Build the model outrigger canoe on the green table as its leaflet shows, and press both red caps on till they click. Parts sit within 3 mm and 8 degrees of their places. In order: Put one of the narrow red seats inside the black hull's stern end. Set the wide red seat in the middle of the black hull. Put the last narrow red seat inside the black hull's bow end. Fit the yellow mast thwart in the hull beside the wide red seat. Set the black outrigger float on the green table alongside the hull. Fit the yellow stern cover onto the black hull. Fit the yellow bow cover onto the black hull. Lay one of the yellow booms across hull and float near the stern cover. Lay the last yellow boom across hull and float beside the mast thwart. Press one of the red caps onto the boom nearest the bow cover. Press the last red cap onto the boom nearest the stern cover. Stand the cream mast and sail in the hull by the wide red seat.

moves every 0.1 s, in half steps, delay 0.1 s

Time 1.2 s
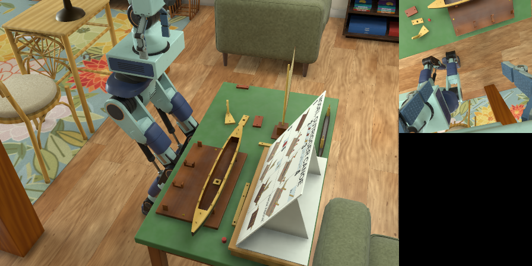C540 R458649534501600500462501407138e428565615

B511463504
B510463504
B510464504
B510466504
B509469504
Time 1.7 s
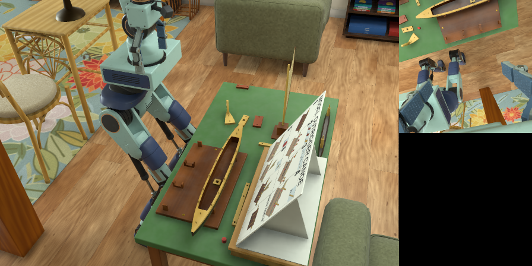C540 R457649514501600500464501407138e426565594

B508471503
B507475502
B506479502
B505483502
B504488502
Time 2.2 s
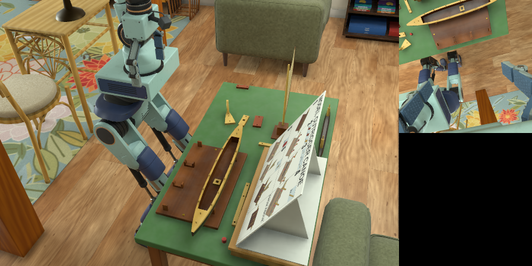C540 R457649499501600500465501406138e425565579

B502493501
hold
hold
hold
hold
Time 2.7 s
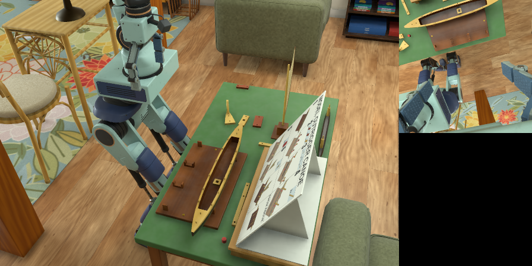C540 R457649495501600500465501406138e424565575

hold
E495500
E488500
E484500
hold
hold
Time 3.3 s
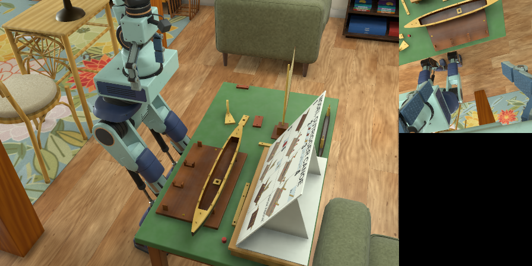C540 R457649495501600500465501406138e424565575

hold
hold
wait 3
R502496501
R509496502
R522512507
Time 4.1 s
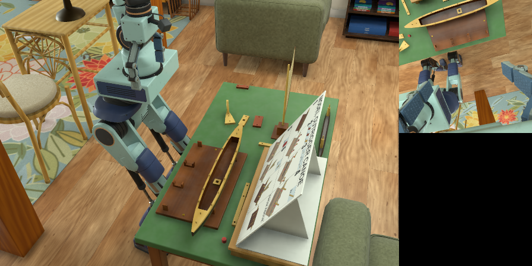C540 R457648496501600500465501406138e424565576

R538532513500500500492
R557550521
R571564530500498500460
R580576542500498500465
R581580552500498498460
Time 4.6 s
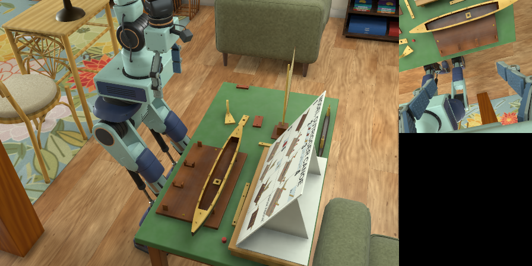C540 R471660501500600501465501406119e429565574

R578580565500498498460
R572576575500498498460
R563572588500498498460
R553564600501498498472
R543558609501498498500
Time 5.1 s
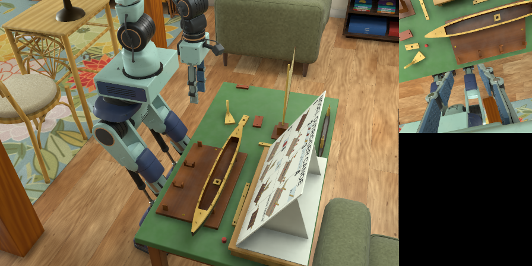C540 R490681521500600500467500406048e436565572

R536554615501498498500
R533548618501496498500
R533546618
R535546617
R537546617501498498500
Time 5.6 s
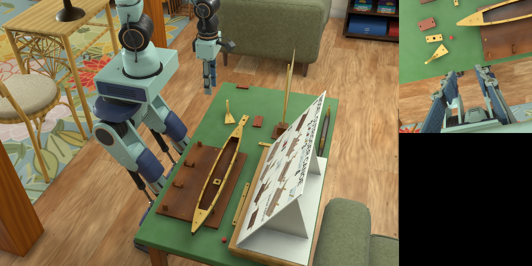C540 R500695552500600500469500405042e439564574

R539546616
R544548615502498500500
R550550613
R552552611504498499500
R553552608503496497500
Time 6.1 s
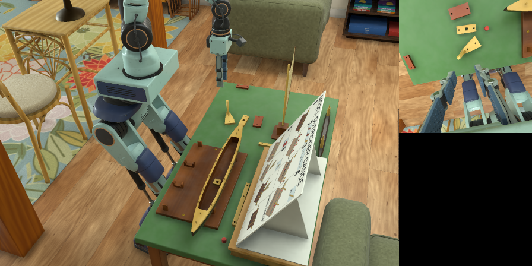C540 R511709583499600499470499405042e458567579

R555554608
R559556607e582544564
R561556605
R557552599
R552548586
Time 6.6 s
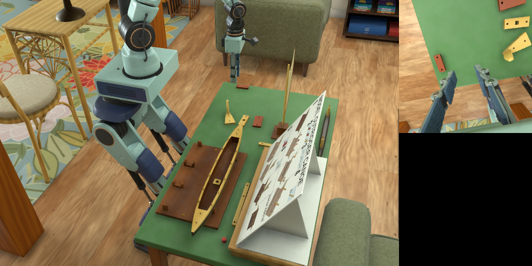C540 R525724611499600499472499404042e481578594

R544540570
R533532550
R521522528
R512518514
hold
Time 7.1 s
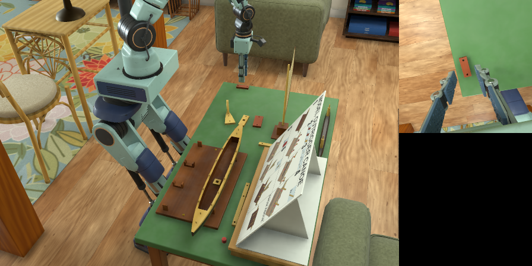C540 R534733625500600500472500404042e491588606

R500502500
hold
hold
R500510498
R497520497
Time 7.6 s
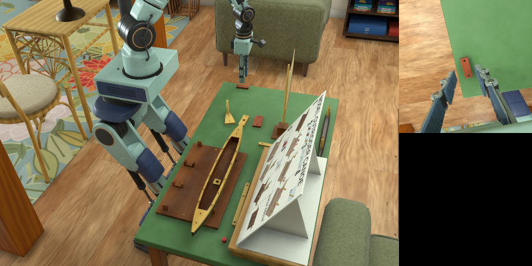C540 R534734626500600500472501404042e492589606

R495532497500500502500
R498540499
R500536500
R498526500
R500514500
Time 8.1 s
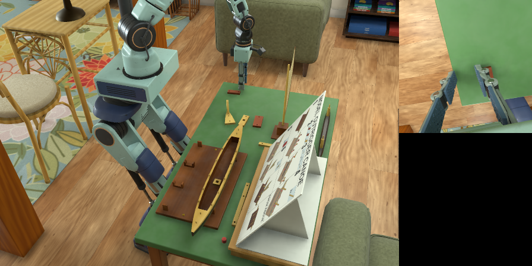C540 R533742625499600501472500404042e497594608

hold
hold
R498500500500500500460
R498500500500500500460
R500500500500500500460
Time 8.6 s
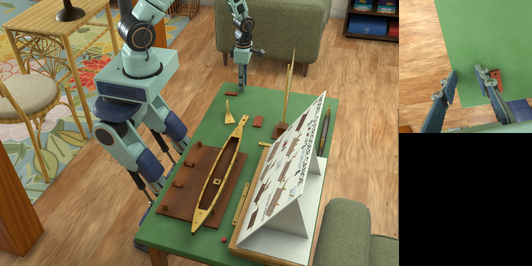C540 R533744625500600501472501404037e498595608

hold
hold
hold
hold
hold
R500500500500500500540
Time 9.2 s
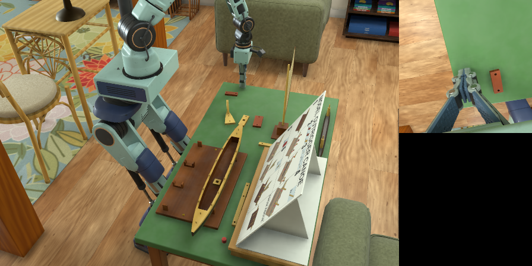C540 R533744625500600501472501404000e498595608

R500498500500500500540
R500490500500500500540
R500478500500500500532
R500466500
R500462500
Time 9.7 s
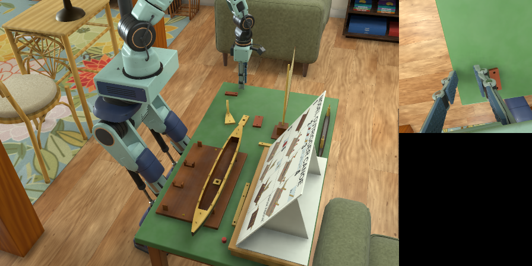C540 R533740625500600501472501404042e496594607

R500466500
R500474500
hold
R500496500
hold
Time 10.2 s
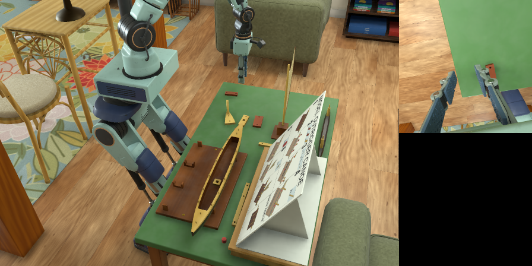C540 R533734625500600501472501404042e492589605

hold
R495488495
R487474489
R473468474
R460474462500498500500
R452494456
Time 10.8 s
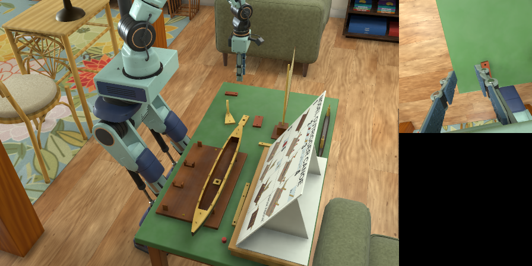C540 R530729622500600501472501404042e488585603

R454516456
R468530469
R484530483
R495518495
R498506499
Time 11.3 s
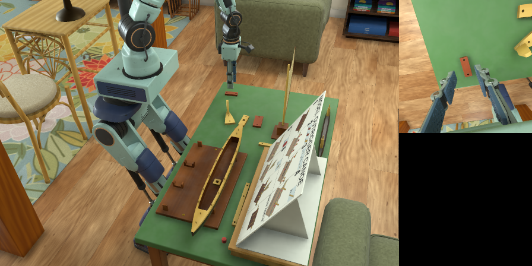C540 R520733613500600501472501404042e487583599

hold
hold
R500510500
R500522500
R500534500
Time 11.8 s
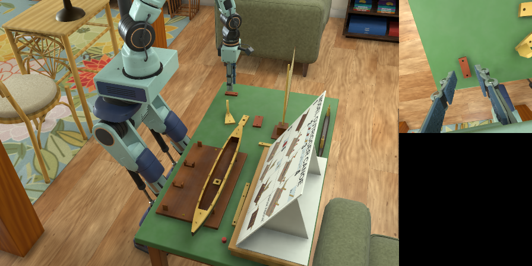C540 R520735613500600501472501404042e488584599

R500540500498498500500
R500536500
R500526502
R500512500
hold
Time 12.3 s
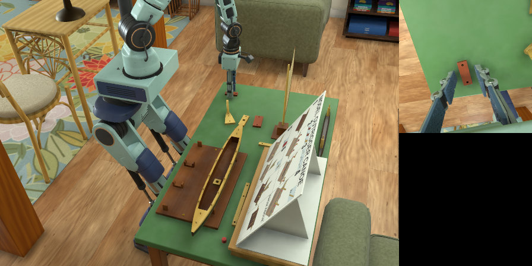C540 R520743613499600500473500404042e495590603

R500500500
R500500500500500500460
R500500500500500500460
R500500500500500500460
hold
hold
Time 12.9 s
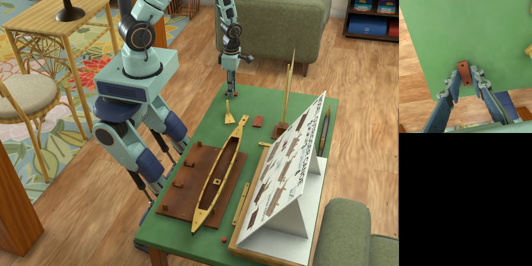C540 R520743613499600500473500404020e495590603

hold
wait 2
R500492500
R499482496
R501476485
R503472470
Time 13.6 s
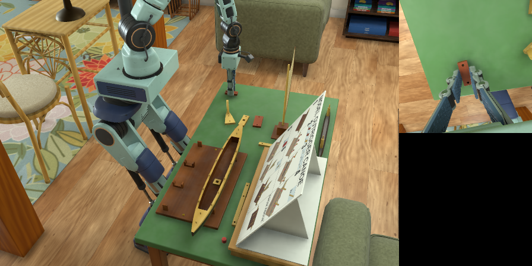C540 R520742613500600500473500404019e494589602

R505462452500502502500
R504452433500504500500
R504442417
R505434404498504500500
R505434396498504500500
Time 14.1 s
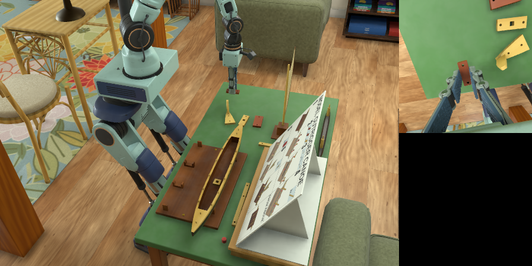C540 R521730598500600500472500404019e487580589

R503440392498504500500
R498454389498506500500
R494468384498506500500
R491484381498504500500
R489494377498504500500
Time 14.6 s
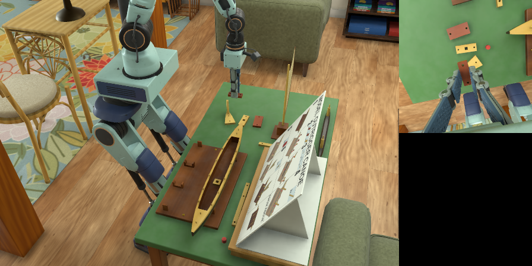C540 R521716568500600500467500405019e474572574

R486502376498504500500
R487504378498504500500
R490506381
R490506383
R490506400
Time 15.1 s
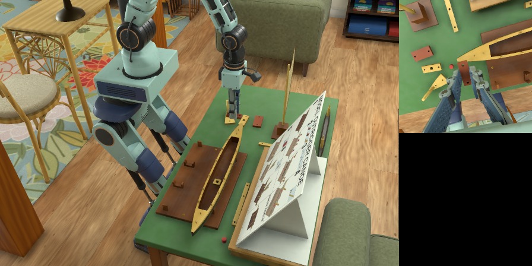C540 R519716535500600500464500407019e475574560

R491506420
R495506446
R498510466
R501516485
R500520498
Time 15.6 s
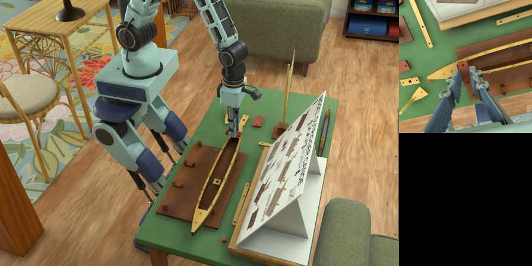C540 R517718516500600500464500407019e477578550

R500514502
hold
R500500500
hold
R500500500
R500504500
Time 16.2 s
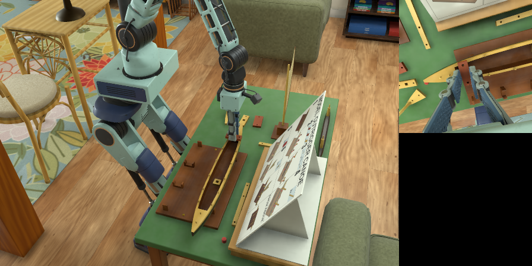C540 R517720515500600499464499407019e478579549

R498510500500498500500
R498512500
R500512500
R500512500
R500510498
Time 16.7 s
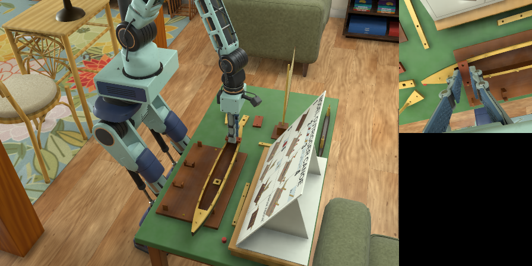C540 R517723515500600499465499406019e479580548

R500506500
hold
hold
R500502500500500500512
R500500500
hold
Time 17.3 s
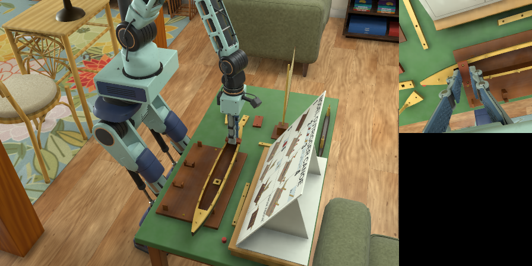C540 R517724515500600499465499406021e480581547

hold
hold
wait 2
R500488500
R500478502
R504476509
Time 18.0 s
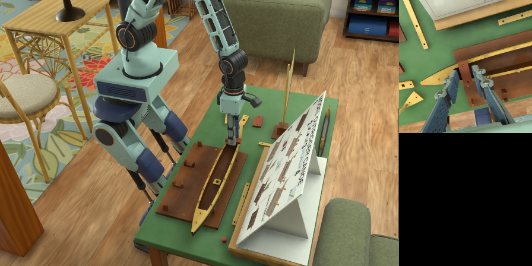C540 R517723515500600499465499406031e480580547

R512480522
R523478542500498500500
R534472562500496500526
R545474584502494500500
R555480600502494500540
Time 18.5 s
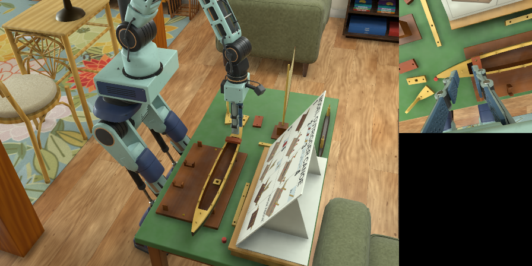C540 R521717524500600499467499406032e477577554

R559498605502494500540
R563516606502494500533
R562540600500494500500
R555556590500494500500
R540564571
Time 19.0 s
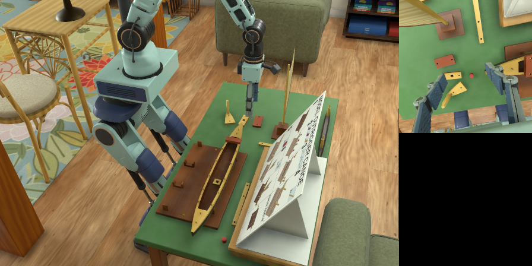C540 R537718552500600500472500404086e485579566

R528562549
R515552527
R505536511
R500518502
hold
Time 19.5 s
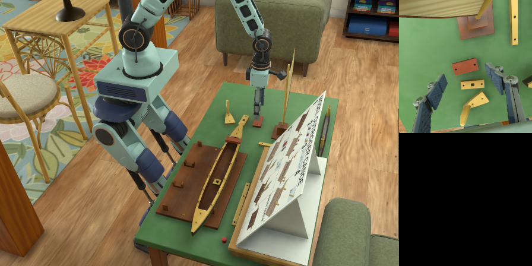C540 R543733564500600500473500404086e498588570

hold
hold
R500510498
R500520498
R500532498
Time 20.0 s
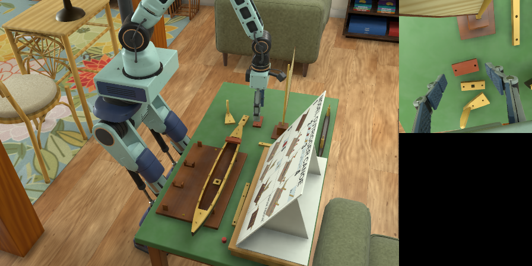C540 R543734564500600500473500404086e499589570

R500540500
R500536500
R500526500
R500512500
hold
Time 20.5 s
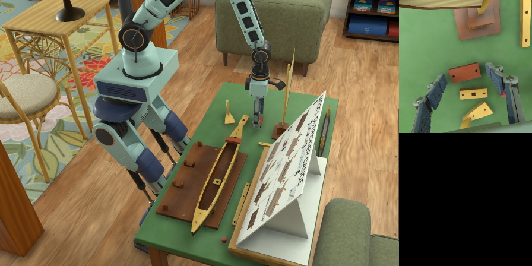C540 R543743563500600500473500404086e505595569

hold
R500500500500500500467
hold
hold
hold
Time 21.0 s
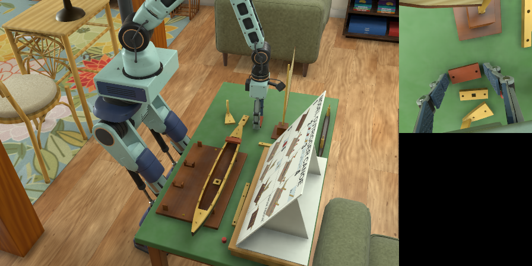C540 R543743563500600500473500404072e505595569

hold
hold
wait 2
R500490500
R499480496
R494474485500494500500
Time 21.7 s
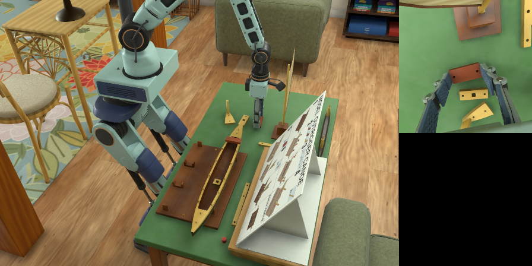C540 R543743563500600500473500404063e504595569

R491470471500488500500
R489458453500478500500
R482448436500468502500
R476436419500456502500
R474430412500446500500
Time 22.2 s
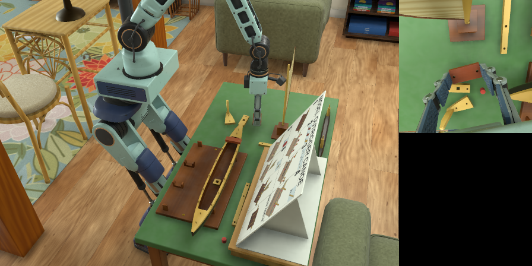C540 R541732553500600500489500401063e496588562

R470432411500442500500
R464442412500440502500
R453464410500436502500
R444482405498432500500
R436494398500432500500
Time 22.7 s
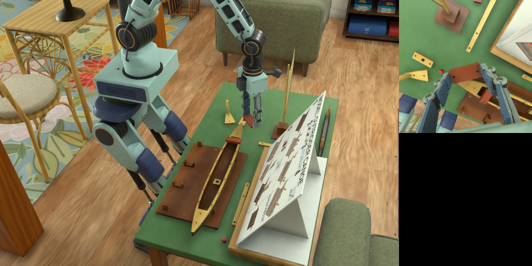C540 R531717529500600500543500410063e479580548

R434500397500434500500
R435504394498438500500
R438504400498444500500
R446504414498458500500
R456504430500470500500
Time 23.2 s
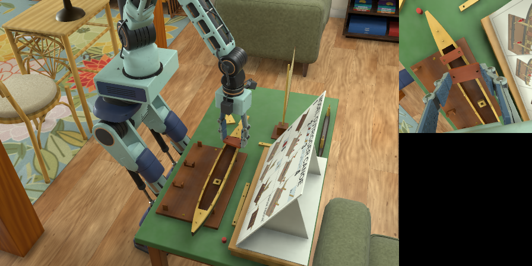C540 R514716502500600500586500449063e465581533

R470504452498480500500
R480508468498488500500
R490516486
R499520496
R502514500
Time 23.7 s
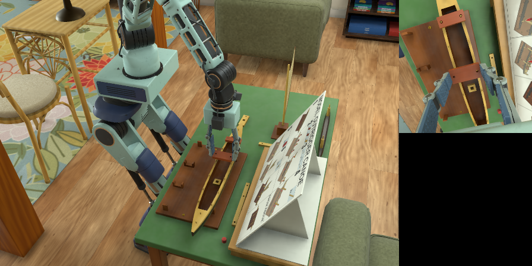C540 R507718489501600500593499465063e460584526

R500506500
hold
hold
R500504502
R500508502502498500500
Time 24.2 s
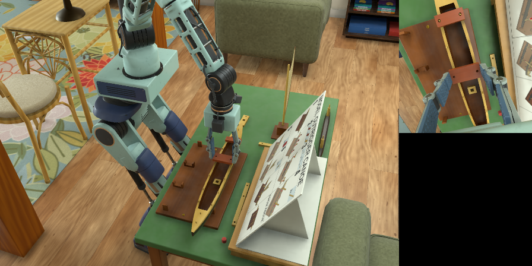C540 R507720489500600500593499464063e461585525

R500512500
R500510498
R500510500
R500510500
R500508500
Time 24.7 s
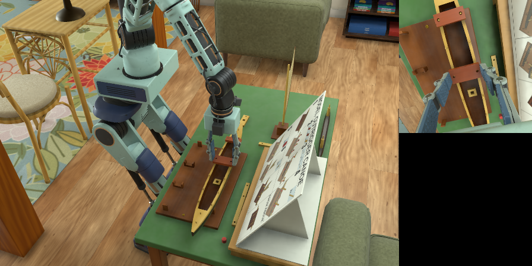C540 R507723489501600500594500465063e462586523

hold
hold
R500500500500500500512
hold
hold
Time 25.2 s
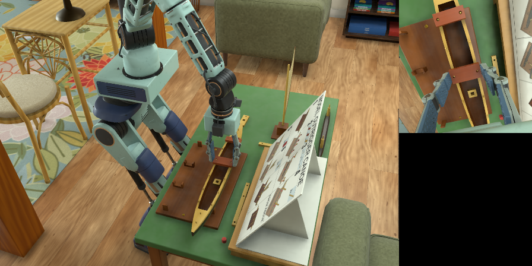C540 R507724489501600500594500465070e462587523

hold
hold
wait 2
R500488500
R500478502
R508478506500502500500
